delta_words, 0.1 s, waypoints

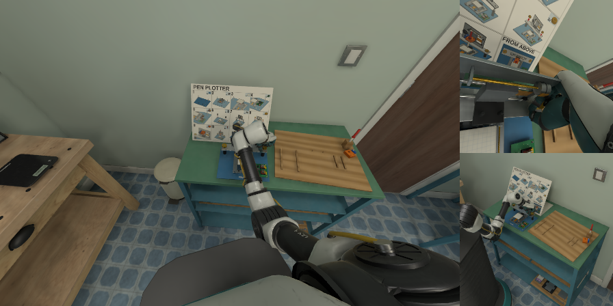R 163 581 526, 9 100 0, 55 -5 83, 0, tips 11 35 124, 18 43 122, 6 44 74, -10 40 66, -22 39 59. Base. Head -15 48. Camera 655, 1 76 65, 100 -1 0

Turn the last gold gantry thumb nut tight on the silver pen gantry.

R right 2 down 3 tipaway 0t507530489i503485491m500500497r500500497l501500499 B500500499 E501500
